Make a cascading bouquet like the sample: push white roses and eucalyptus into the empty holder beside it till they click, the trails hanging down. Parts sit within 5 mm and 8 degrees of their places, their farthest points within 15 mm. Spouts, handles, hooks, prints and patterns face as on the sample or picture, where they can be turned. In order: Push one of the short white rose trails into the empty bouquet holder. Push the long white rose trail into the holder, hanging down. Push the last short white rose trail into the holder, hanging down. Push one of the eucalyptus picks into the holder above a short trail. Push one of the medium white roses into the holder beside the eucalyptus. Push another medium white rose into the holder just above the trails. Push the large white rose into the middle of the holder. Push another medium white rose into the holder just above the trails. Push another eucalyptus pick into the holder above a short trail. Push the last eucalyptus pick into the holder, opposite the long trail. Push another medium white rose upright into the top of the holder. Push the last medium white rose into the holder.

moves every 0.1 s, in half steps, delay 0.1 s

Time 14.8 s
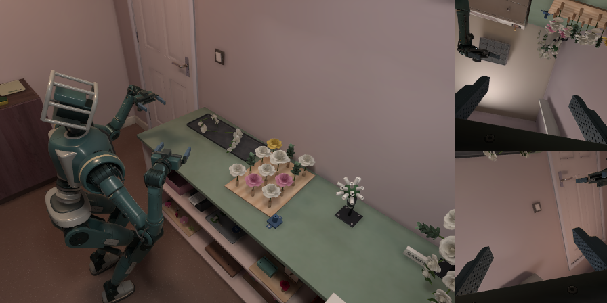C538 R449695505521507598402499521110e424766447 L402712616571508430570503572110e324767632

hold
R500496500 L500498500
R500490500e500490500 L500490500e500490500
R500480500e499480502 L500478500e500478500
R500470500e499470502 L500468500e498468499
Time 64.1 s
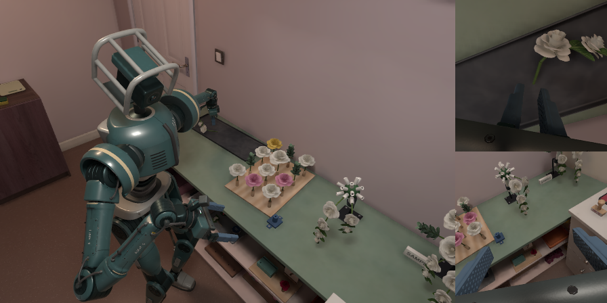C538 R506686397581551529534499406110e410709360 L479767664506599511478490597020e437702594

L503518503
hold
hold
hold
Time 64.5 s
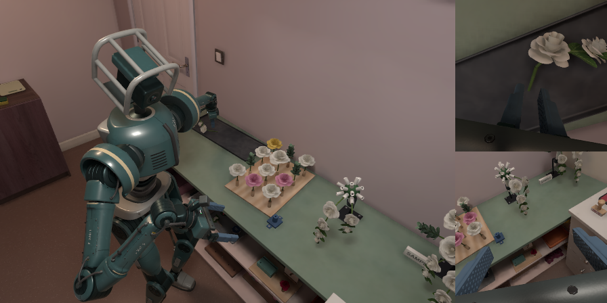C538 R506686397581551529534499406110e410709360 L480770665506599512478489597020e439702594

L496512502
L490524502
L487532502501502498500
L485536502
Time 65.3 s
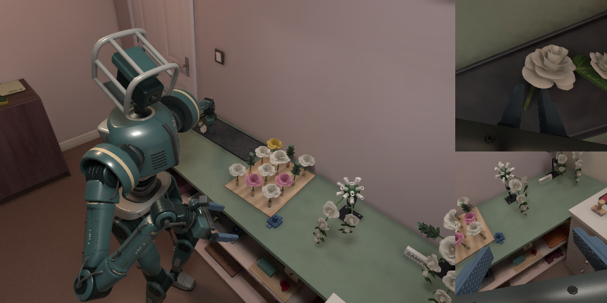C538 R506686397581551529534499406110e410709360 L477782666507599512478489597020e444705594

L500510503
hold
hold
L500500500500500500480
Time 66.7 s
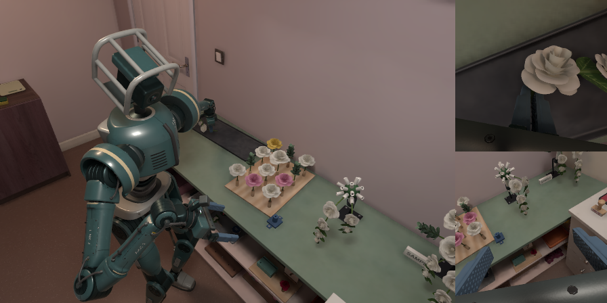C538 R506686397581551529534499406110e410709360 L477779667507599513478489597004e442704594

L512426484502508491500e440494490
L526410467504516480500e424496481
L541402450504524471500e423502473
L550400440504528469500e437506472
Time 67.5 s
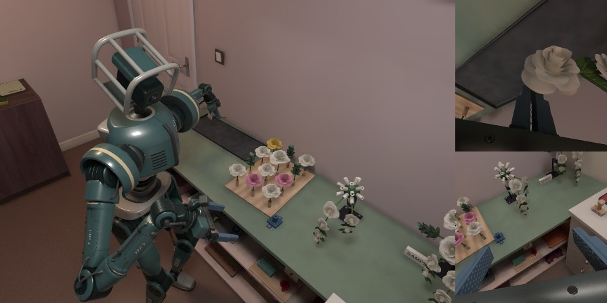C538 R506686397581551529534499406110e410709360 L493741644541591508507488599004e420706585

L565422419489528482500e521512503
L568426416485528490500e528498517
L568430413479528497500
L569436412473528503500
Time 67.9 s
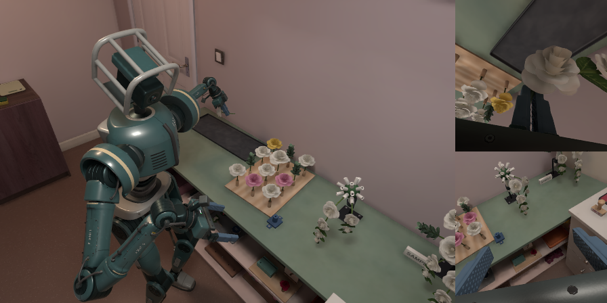C538 R506686397581551529534499406110e410709360 L507725626547587489527498596004e426706588

L569442409471526509500e554464545
L570450407470524513500e565460544
L570454407466522518500
L570460410464520519500
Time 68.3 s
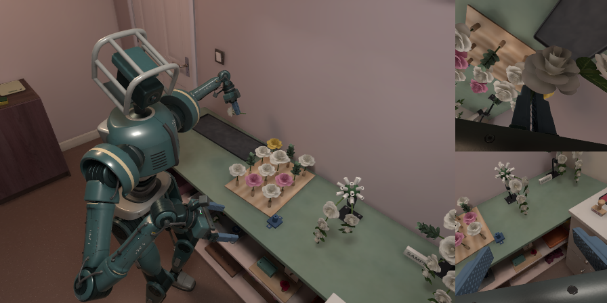C538 R506686397581551529534499406110e410709360 L519715608537586465541518589004e436700595

L567468418467518519500
L555476434473512516500
L541482450480508511500
L524490473488504505500
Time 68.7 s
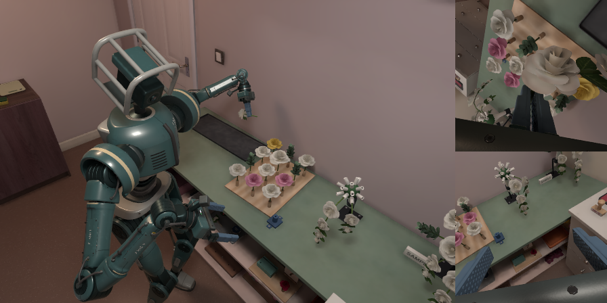C538 R506686397581551529534499406110e410709360 L533709591518579442547545576004e456692601

hold
hold
hold
B503499500
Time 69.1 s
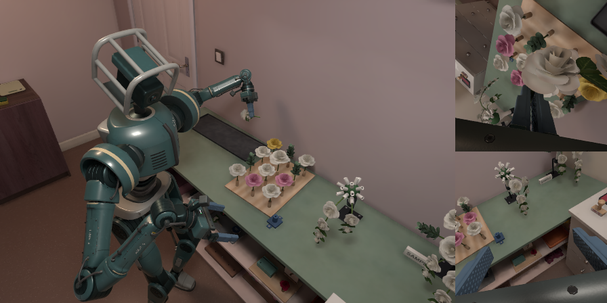C538 R506686397581551529534499406110e410709360 L534709590518578440547547575004e457692601

B512495500
B524489500
B536483500
L504500495502500501500 B546479499
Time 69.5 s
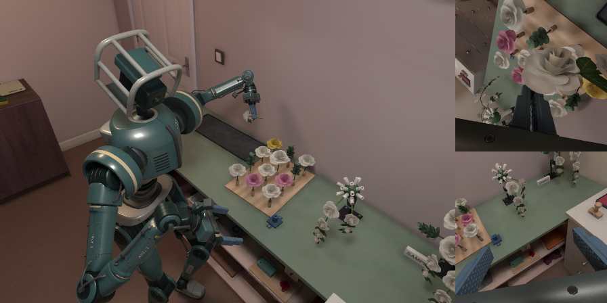C538 R510685392581551528534499406110e414709357 L539709585518578440547547575004e460692597

B553477499
B557475500
B558474500
B555475500
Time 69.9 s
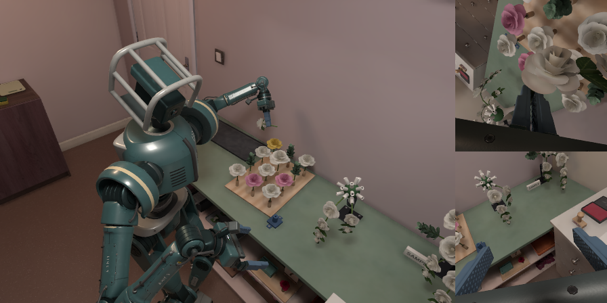C538 R530686371581551529534499406110e435709334 L559709564517578441547547575004e482692575

B550477499
B543480500
B534485500
B522491500
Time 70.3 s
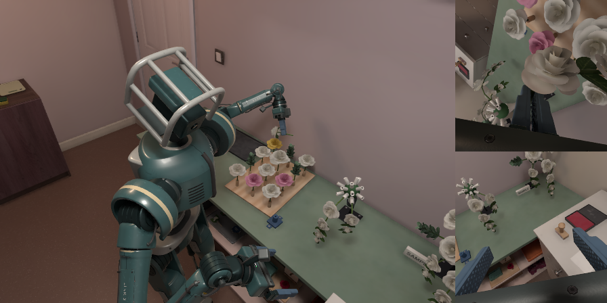C538 R544686355581551529534500406110e449709319 L573709548517579441547546575004e496692559

B509496499
hold
hold
hold
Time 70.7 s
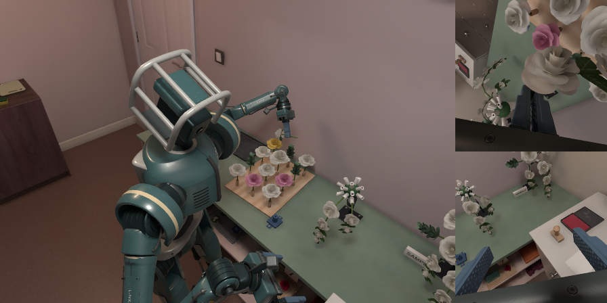C538 R545685354581551528534499406110e450709317 L574709546517578440547547575004e498692557

L501500498
hold
hold
hold
hold
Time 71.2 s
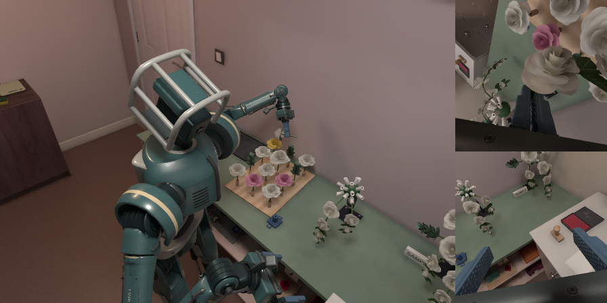C538 R546686354581551528533499406110e450709317 L574709546517578440547547575004e497692557

L519492482493502508500
L540482460485504514500
L564480439474506515500
L576486425465504512500
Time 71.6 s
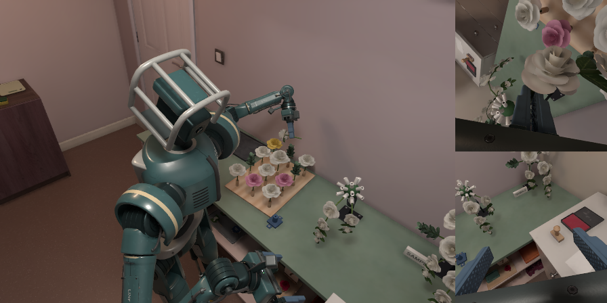C538 R546686354581551528533499406110e450709317 L580706541511575435545555570004e503689558

L579500418458500509500
L576514415455494503500e552472492
L571530416454486497500e533488492
L561544415456482496500e523520486
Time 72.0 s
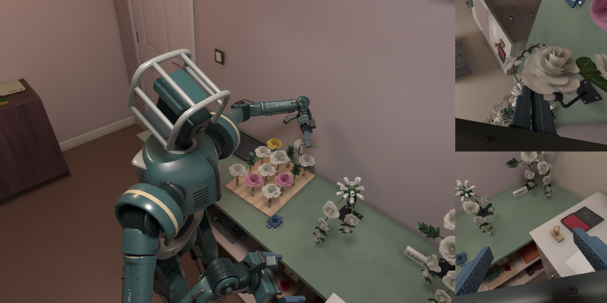C538 R546686354581551528533499406110e450709317 L598709520509548413540578547004e518681556

L544554413457476497500e500560482
L528560410462470498500e476584479
L508564409465466501500e450592478
L494558410466464505500
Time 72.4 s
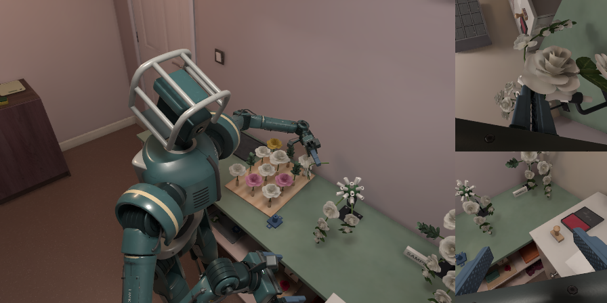C538 R546686354581551528533499406110e450709317 L604719504525525406534588532004e518691553

L487554412468462509500
L488548413472464510500
L496536422481474507500
L509522438489484504500
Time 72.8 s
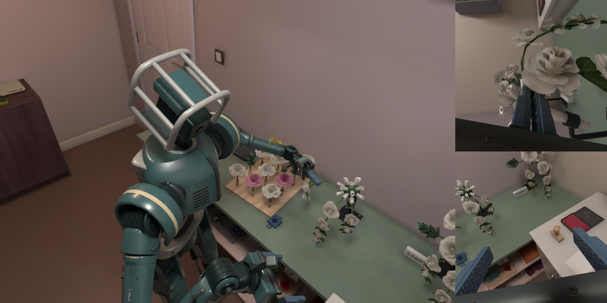C538 R546686354581551528533499406110e450708317 L602730484549506413521596519004e503711545

L516510458493492502500
L514502472
L508500485500500500500
hold
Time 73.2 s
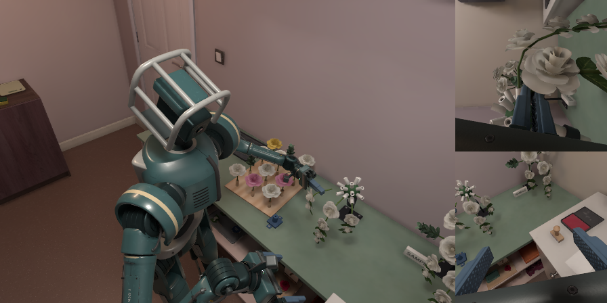C538 R546686354581551528533499406110e450708317 L605731478552504415520597516004e505714542

hold
hold
L502502489
L504504477
L505504473
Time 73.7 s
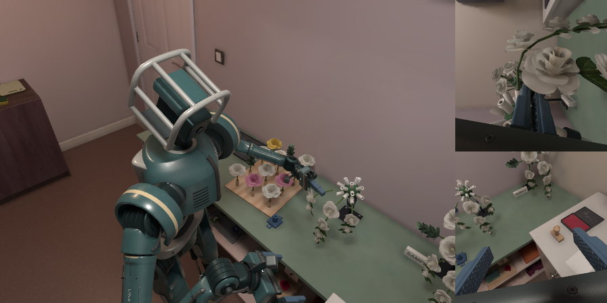C538 R546686354581551528533499406110e450709317 L605732475552504415520597516004e506715541

L505502476
L507502482
L506502490
L510500498
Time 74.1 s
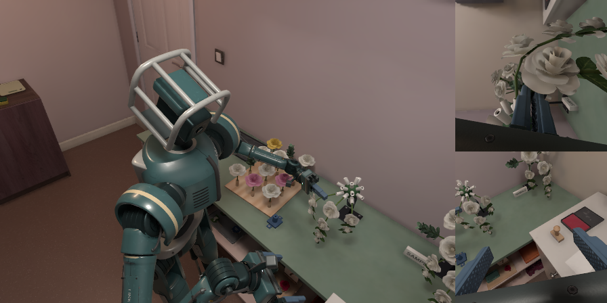C538 R546686354581551528533499406110e450709317 L607732471552504415520597517004e508716540

L513496501
L517494502
L520496504
L522496506
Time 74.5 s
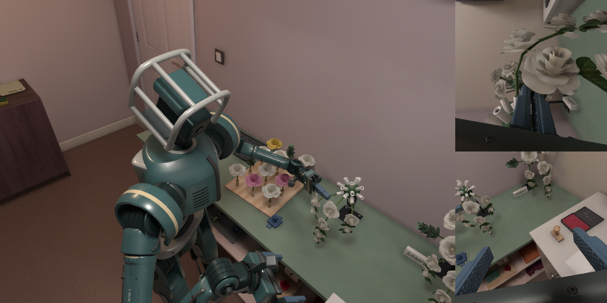C538 R546686354581551528533499406110e450709317 L610732472552504415520597517004e511716539

L521496503
L521496503
L520496504
L523494504
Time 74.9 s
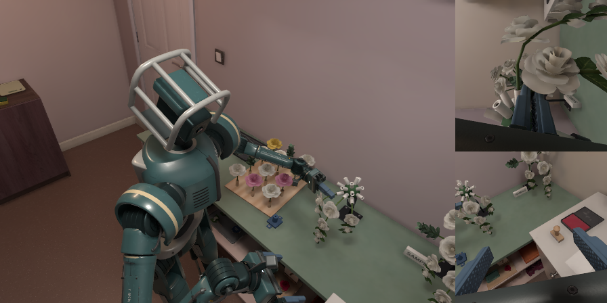C538 R546686354581551528533499406110e450708317 L614731472552504414520597516004e514716538

L530492505
L530492505
hold
hold
L514496505500498500500
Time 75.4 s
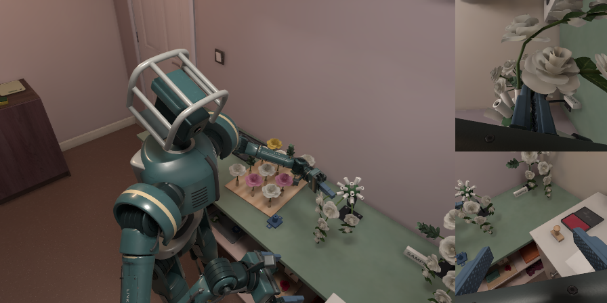C538 R545685354581551528533499406110e450709317 L614731472551504414520597516004e515715538

L502500501500500500516
L500500500
L498500499
hold
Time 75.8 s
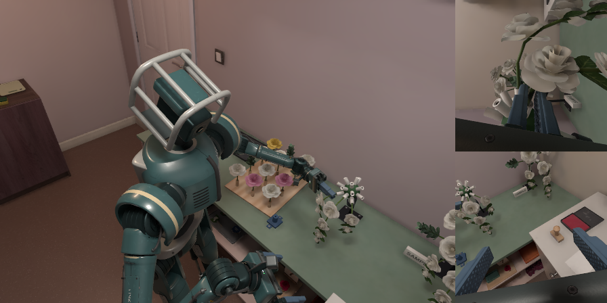C538 R546686354581551528533499406110e450708317 L614731472551504414520597516015e515715538

hold
hold
hold
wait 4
L488500516
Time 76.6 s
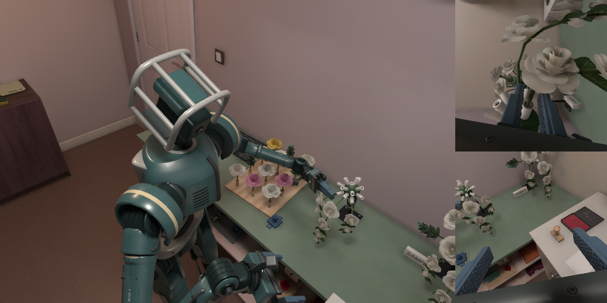C538 R546686354581551528533499406110e450709317 L614731472551504414520597516020e515715538

L478498534
L473496546
L475490550504502501500
L480474557513510503500
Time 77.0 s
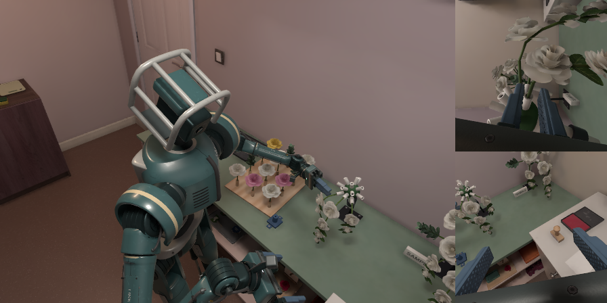C538 R546686354581551528533499406110e450709317 L609730480551505414520597517020e509712543

L486452562520516507500
L490432569529522515500
L488418569536526523500
L479408567535524530500e524380539
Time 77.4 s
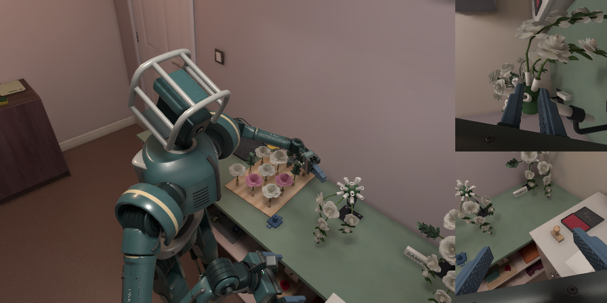C538 R546686354581551528533499406110e450709317 L606719493538524411515594532020e513689556

L465410565532518536500e508424521
L448420569525508541500
L433430574518496543500
L418450579508482539500
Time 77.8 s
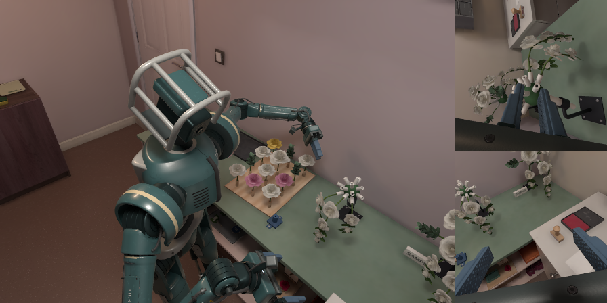C538 R546686354581551528533499406110e450709317 L598701507519551416495586551020e511680559

L409468583502472531500
L408488584494464522500e406572489
L411504584489458512500e396578476
L415518585485454505500
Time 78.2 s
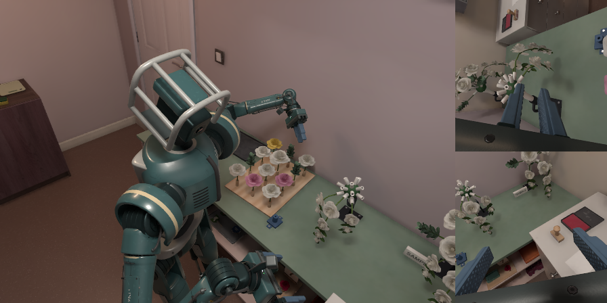C538 R546686354581551528534499406110e450709317 L580695524526556421467582548020e492693557

L415528585483452501500
L416538584482450500500
L419544581482450500500
L420550579477452502500
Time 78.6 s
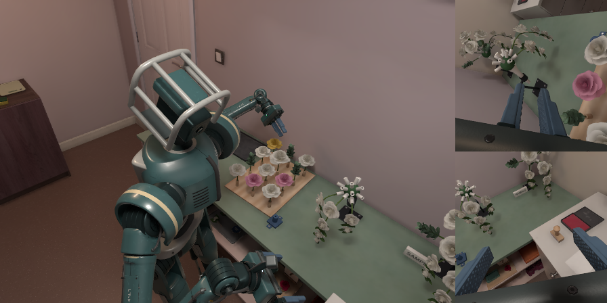C538 R546686354581551528533499406110e450708317 L562701542553547430454586523020e468704546

L423556576476452503500
L427562572475454507500
L428570564471458512500
L432574557467462516500
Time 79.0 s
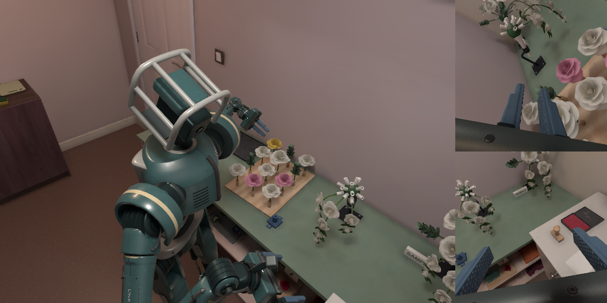C538 R546686354581551528533499406110e450708317 L548711557572539443449586494020e457709536

L435580550466466521500e474510469
L442584539463470524500e483508480
L450584530461476527500e491502489
L456584523461480530500
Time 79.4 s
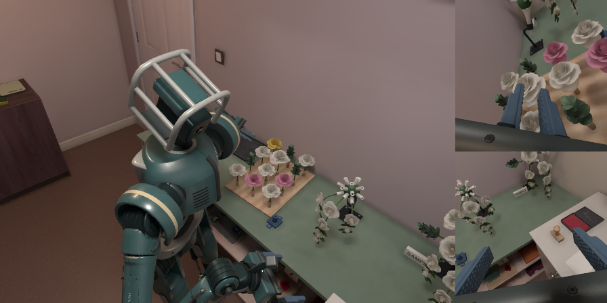C538 R546686354581551528533499406110e450709317 L534728568581536453444572460020e451711529

L459584517461482530500
L464584511460484531500
L469582505460486531500
L476582500460486531500
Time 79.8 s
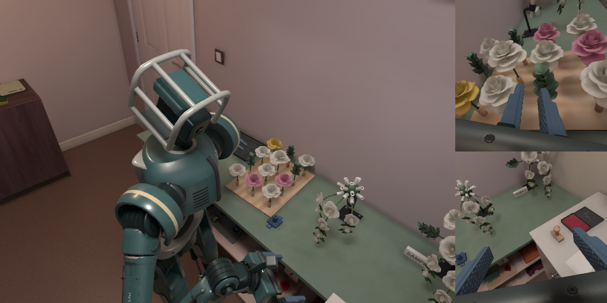C538 R546686354581551528533499406110e450709317 L525748572578540453439539431020e452710531

L481582494461488530500
L495574488466490526500
L506560484474492520500e531518504
L516540482485496511500
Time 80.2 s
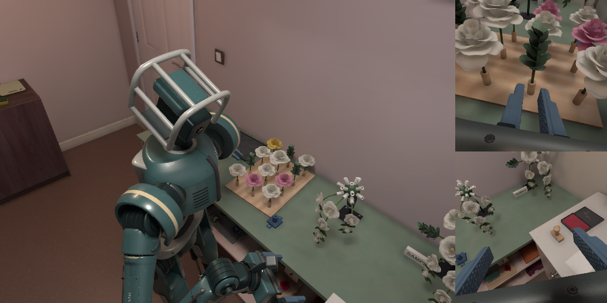C538 R546686354581551528533499406110e450709317 L522764571574542448441506420020e458713534

L519522485
L514508491
L505502497
hold
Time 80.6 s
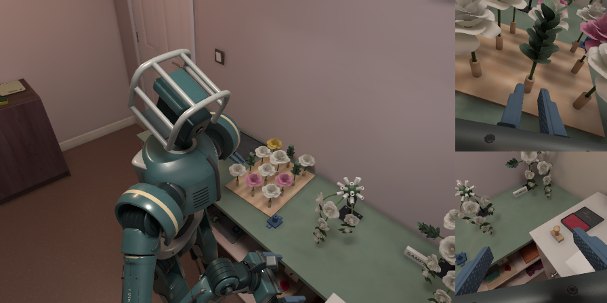C538 R546686354581551528533499406110e450709317 L525768568574542447441501419020e460714533

hold
L508502494
L520506486
L531508479
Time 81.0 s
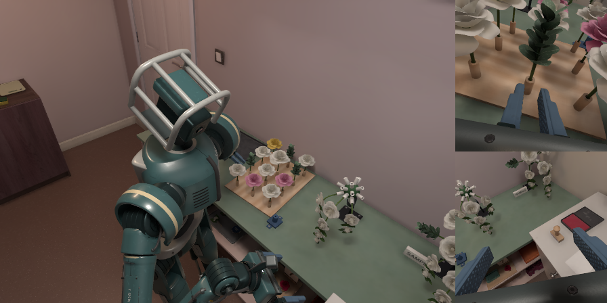C538 R546686354581551528533499406110e450709317 L526769567574542447441501419020e460715533

L537510476
L534510476
L530508478
L523506483500500503500
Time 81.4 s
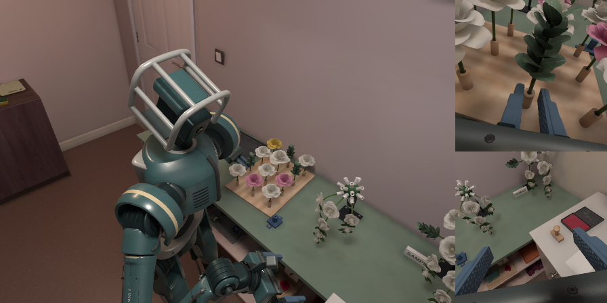C538 R546686354581551528533499406110e450709317 L534771562574542447441501419020e461717530

L518504489
L510502495500500500500
hold
hold
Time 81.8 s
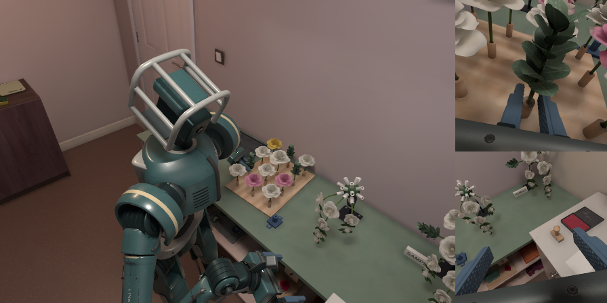C538 R546686354581551528533499406110e450709317 L537772560573543447441501419020e461718530

L500500500500500500480
hold
hold
hold
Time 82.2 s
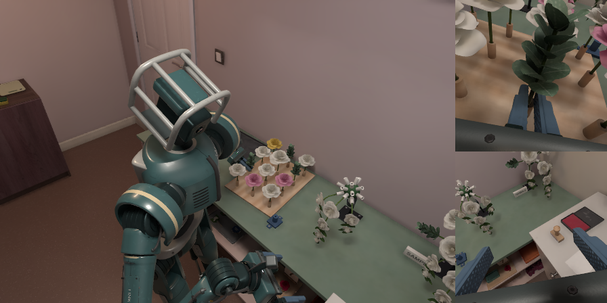C538 R546686354581551528533499406110e450709317 L537772560573543447441501419005e461718530

hold
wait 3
L500482500
L500460500
L498446499e473488495
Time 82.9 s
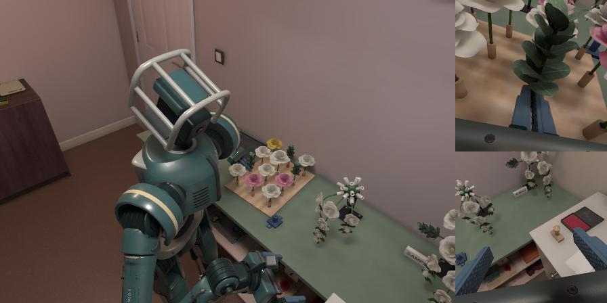C538 R546686354581551528533499406110e450709317 L537769560573543447441501419004e459717530

L500436500e473488495
L506422500496500499500
L514406499491498495500
L528392495485498492500
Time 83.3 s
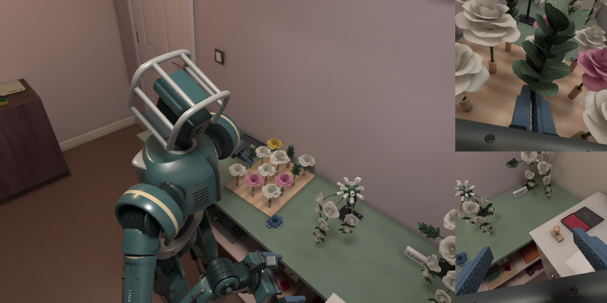C538 R546686354581551528533499406110e450709317 L537754560573542447442499419004e453713530

L539382492479498490500
L547380488476496487500e505492510
L550380488476494485500e510500506
L557380486478492483500e513504506
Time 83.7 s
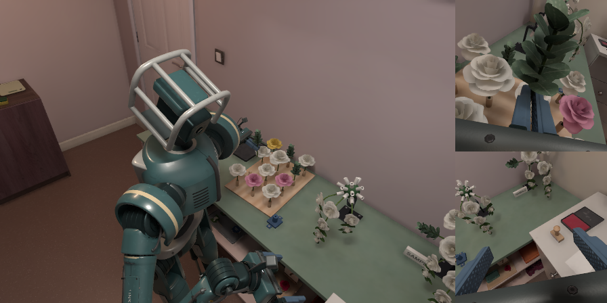C538 R546686354581551528533499406110e450708317 L546729557577529443443491418004e453710532

L561384482476492482500
L565386480477490480500
L568390477480486477500
L575394472481484476500
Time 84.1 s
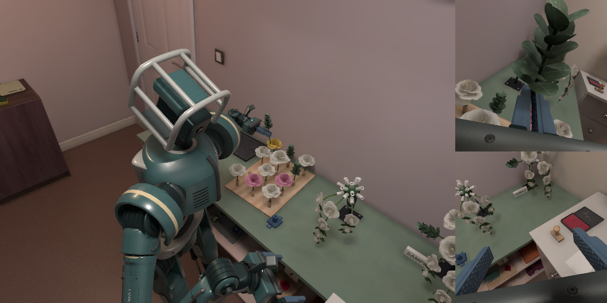C538 R546686354581551528533499406110e450709317 L559704553583509446447485416004e457712534

L577400469484482473500e538532493
L583410463487476470500e546540487
L588420457489472470500e549542484
L593430451495470469500
